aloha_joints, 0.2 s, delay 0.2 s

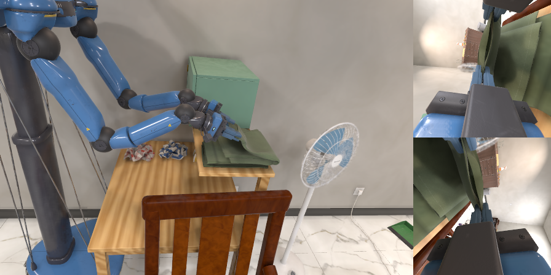R joints 2 21 99 3 -51 -93, 749 -232 476, 93 1 -36, 36 0 93, 6. L joints -28 33 79 -9 -42 -73, 749 -110 473, 88 -34 -35, -37 -1 -93, 7. Torso joints 841. Base. Camera 496 -1095 932, 14 87 -47, 99 -10 10
[-0.486, 0.569, 1.375, -0.163, -0.734, -1.270, 0.07, 0.038, 0.375, 1.720, 0.054, -0.896, -1.619, 0.07, 0.841, 0.000, 0.000, 0.000]

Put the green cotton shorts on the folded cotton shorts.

[-0.519, 0.463, 1.460, -0.200, -0.750, -1.222, 0.05, 0.044, 0.258, 1.794, 0.062, -0.887, -1.629, 0.05, 0.841, 0.000, 0.000, 0.000]
